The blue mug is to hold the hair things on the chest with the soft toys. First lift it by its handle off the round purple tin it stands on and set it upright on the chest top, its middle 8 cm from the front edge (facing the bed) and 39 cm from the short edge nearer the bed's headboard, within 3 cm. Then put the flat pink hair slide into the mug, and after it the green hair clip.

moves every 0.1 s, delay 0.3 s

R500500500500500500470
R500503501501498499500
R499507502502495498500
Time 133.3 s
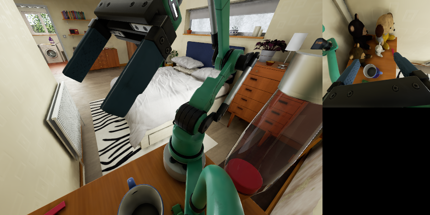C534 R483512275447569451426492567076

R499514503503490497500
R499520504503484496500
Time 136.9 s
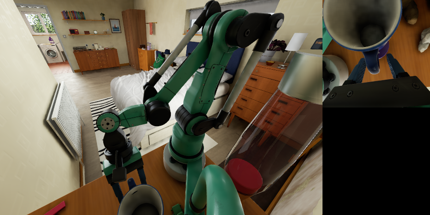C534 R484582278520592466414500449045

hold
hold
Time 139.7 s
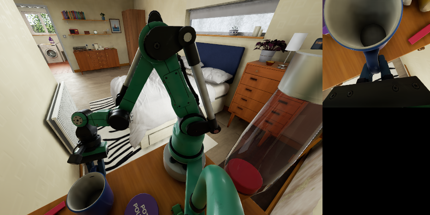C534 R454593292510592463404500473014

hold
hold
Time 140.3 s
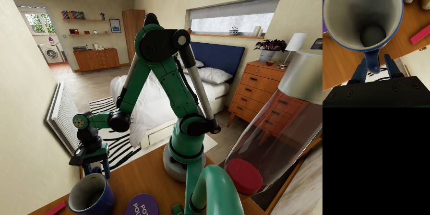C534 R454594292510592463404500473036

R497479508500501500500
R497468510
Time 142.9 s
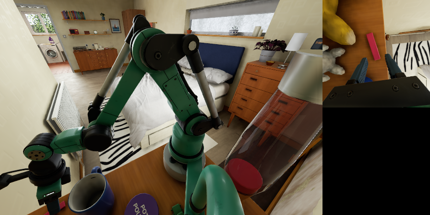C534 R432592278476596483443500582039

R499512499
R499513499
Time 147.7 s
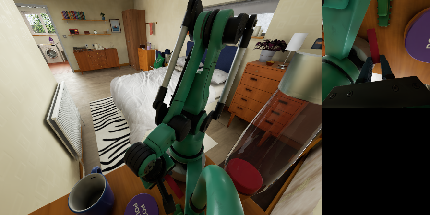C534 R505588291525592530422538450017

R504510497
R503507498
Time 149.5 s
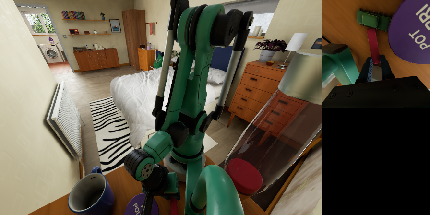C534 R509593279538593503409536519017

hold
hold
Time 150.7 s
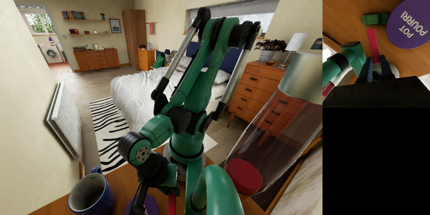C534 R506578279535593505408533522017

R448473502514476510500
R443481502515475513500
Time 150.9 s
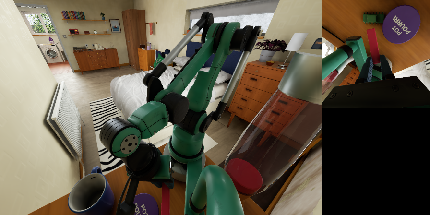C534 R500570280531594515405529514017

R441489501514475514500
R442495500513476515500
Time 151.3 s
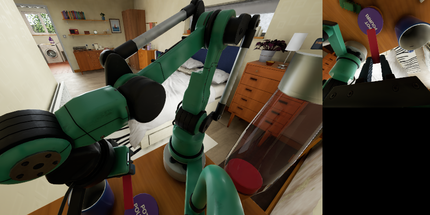C534 R476561281505591541402513483017

R473502499505489508500
R485502499502494505500
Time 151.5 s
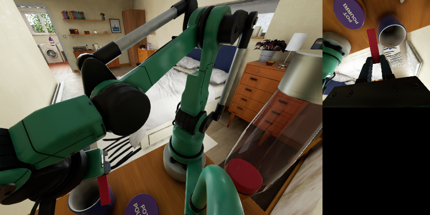C534 R465560282489587549405505469017

hold
R498500500
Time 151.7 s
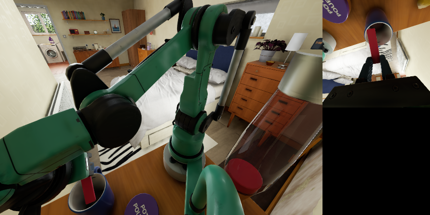C534 R458561282479584551408501461017

hold
hold
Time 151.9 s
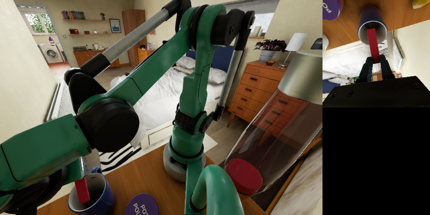C534 R457561281477583551409499459017

R501503500501500500500
R501507500501500501500
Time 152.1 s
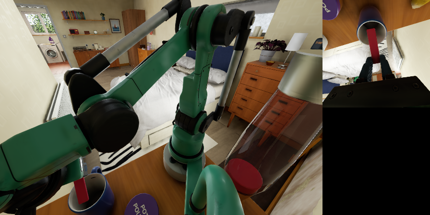C534 R457561281476583551409499459017

R500513500502500501500
R500517500502500501500
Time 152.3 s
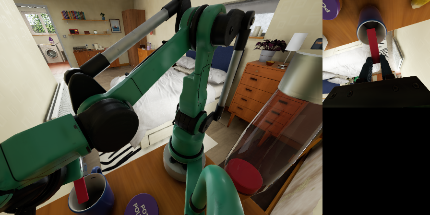C534 R457561282477583551409499459017

R501522500
R501525500
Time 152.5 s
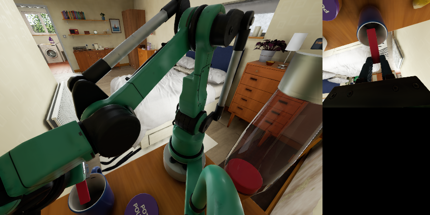C534 R457564282476582552409499459017

R500526500
R500525499
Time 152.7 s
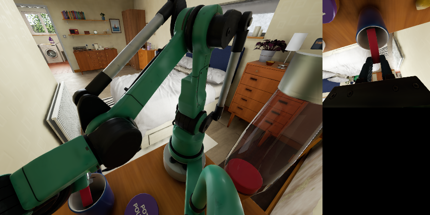C534 R457569282475581553409499459017

R500523499
R500520500
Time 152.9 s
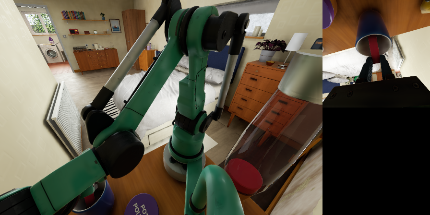C534 R457575282475581553409499459017

R500514500
R500508500500500500510
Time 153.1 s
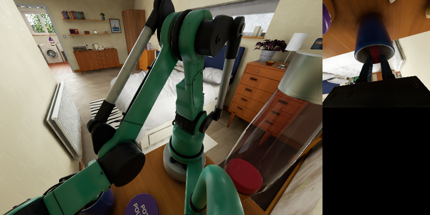C534 R457580281475581553409499459017

R500504500
hold
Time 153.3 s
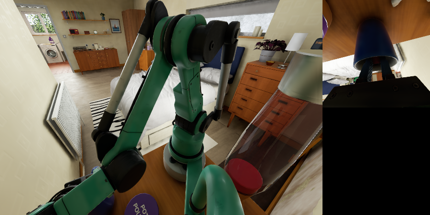C534 R457583281475581553409499459017

hold
hold
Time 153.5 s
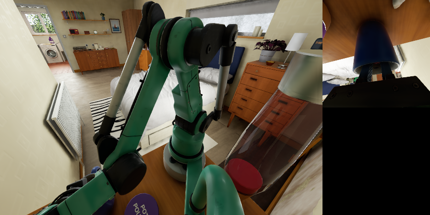C534 R457584281475581553409499459017

hold
R500494500
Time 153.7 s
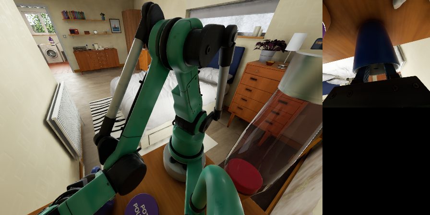C534 R457584281475581553409499459027

R501487500
R503480498499498499500
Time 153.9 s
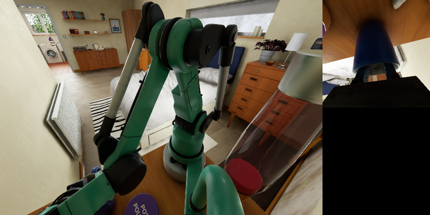C534 R457584281475581553409499459027

R506475496496496497500
R514475493491493495500
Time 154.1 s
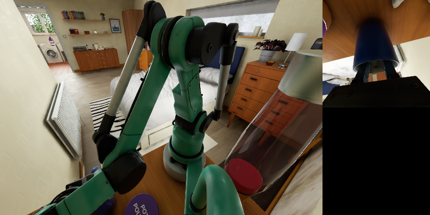C534 R457581281475581553409499459027

R522480489487489492500
R530490484484485487500
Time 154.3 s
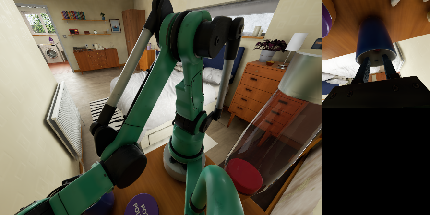C534 R458576281475583550410500456027

R537499481482482484500
R538506481482481482500
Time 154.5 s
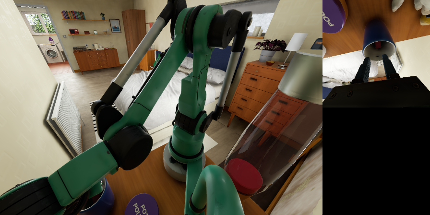C534 R463571278477589540414500449027

R540511481482481480500
R541515482484482479500
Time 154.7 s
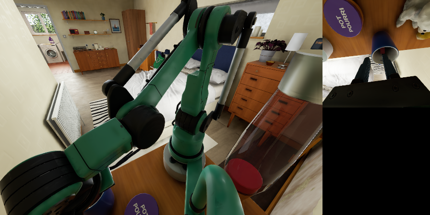C534 R471571274483596524422502438027

R541518482486482478500
R539521483488483478500
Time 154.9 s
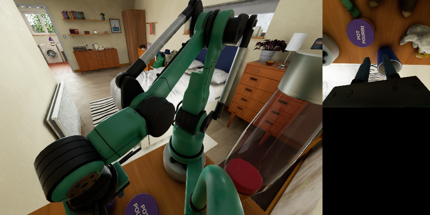C534 R480573270495599509432503427027

R536524486490484479500
R529524490493488483500
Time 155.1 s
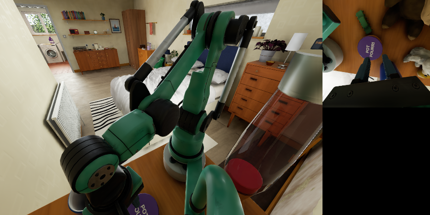C534 R489577265511599498444505418027

R522522493496492488500
R513515496498495493500
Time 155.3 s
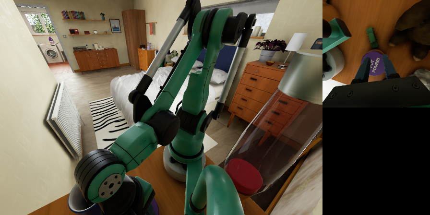C534 R497582262527596493455506411027

R505508498499498497500
R501504499
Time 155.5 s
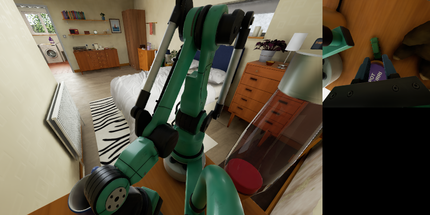C534 R502587260536593492461507408027

R500502500
hold
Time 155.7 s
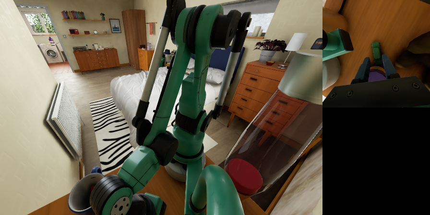C534 R503589260539592492463507407027

hold
hold
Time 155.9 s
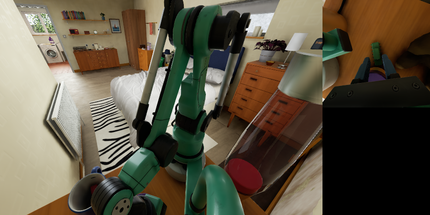C534 R503589260539592491463507407027

R500502500
R501505500
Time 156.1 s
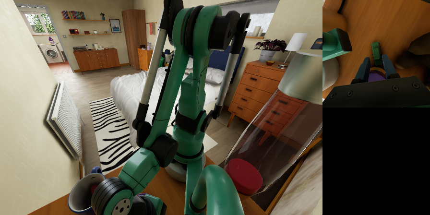C534 R503589260539592491463507407027

R501509500
R502512500
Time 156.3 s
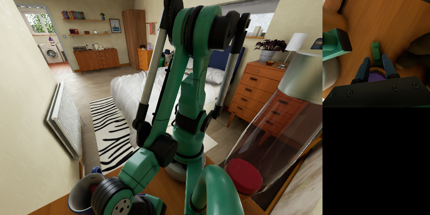C534 R503590260539592491463507407027

R502513500
R502513499
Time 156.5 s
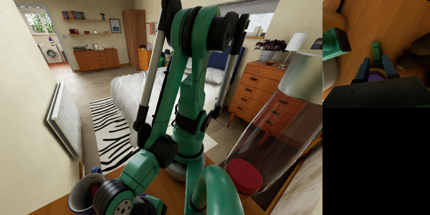C534 R503591260539592491463507407027

R501509499
R501505500
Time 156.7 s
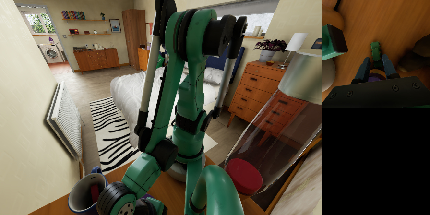C534 R504594260539592491463507407027

hold
R500501500
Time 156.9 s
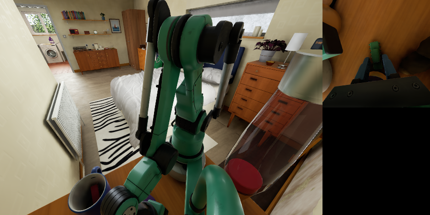C534 R504597260539592491463507407027

R500500500500499500473
hold
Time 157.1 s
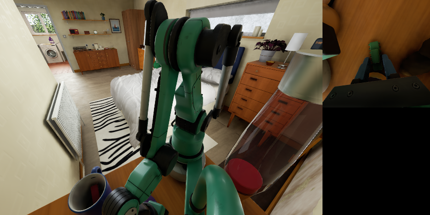C534 R504597260539592491463507407027

R500500500500500500500
hold
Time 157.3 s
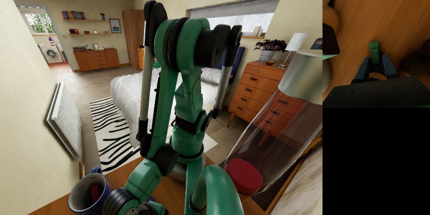C534 R504597260539592492464507407027

hold
hold
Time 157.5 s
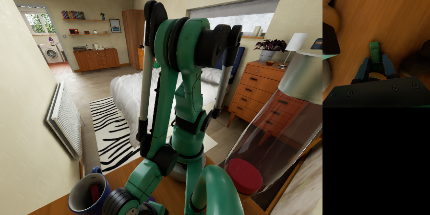C534 R504597260539592492464507407017

hold
hold
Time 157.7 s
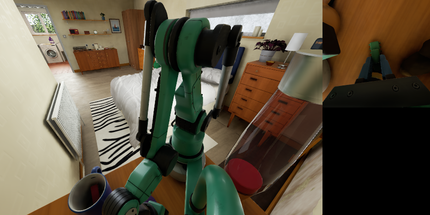C534 R504597260539592492464507407017

R500496500
R500491499
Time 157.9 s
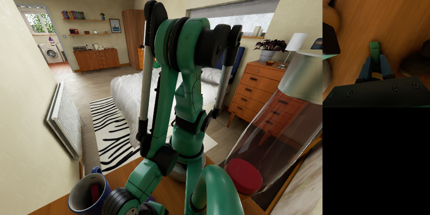C534 R504597260539592492464507407017

R500482499
R499473499
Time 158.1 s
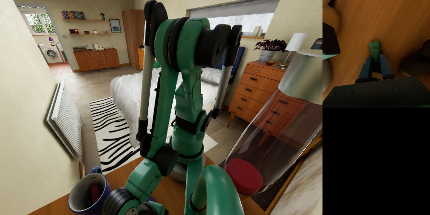C534 R504596260539592492464507407017

R496463500501499502500
R491457502501498504500
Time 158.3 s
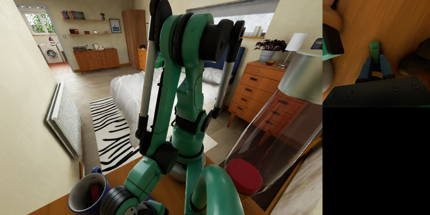C534 R504593259539592492464507407017

R482456507502495509500
R472459513503493514500
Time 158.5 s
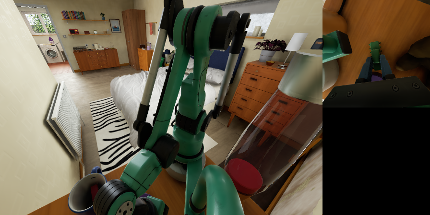C534 R504585259538592493464507407017

R461467518504491519500
R450474521504488524500
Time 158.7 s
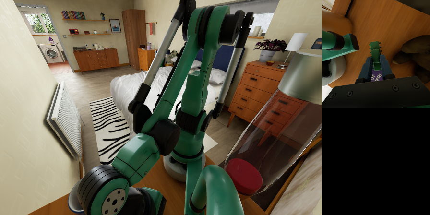C534 R500575261532595495467506406017

R445484522503487527500
R443491523503487528500
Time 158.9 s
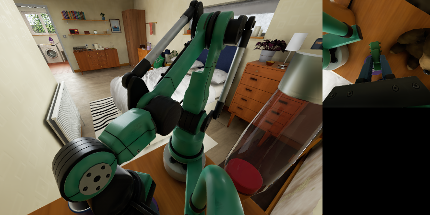C534 R492567265519598499472505404017

R448499521502488526500
R454503518501490523500
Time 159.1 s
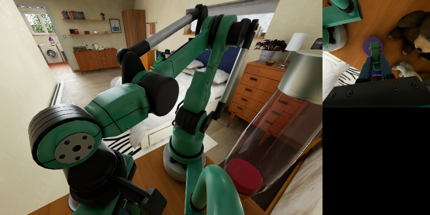C534 R477563271494600503483502401017

R466504512500493517500
R479503508500495511500
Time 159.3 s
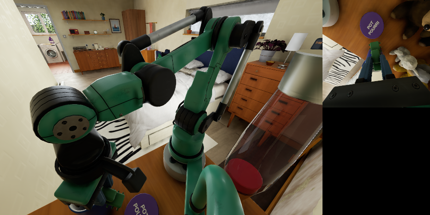C534 R469563274480598503489501401017

R490501504
R497500501500499502500
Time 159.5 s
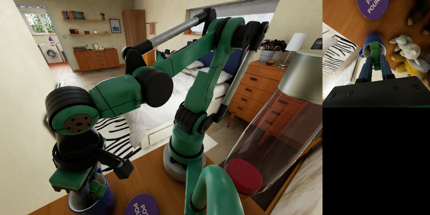C534 R461564277467594502495500400017

hold
hold
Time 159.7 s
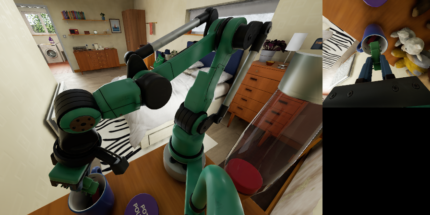C534 R459564278463593501497500400017

R500503500
R500507500
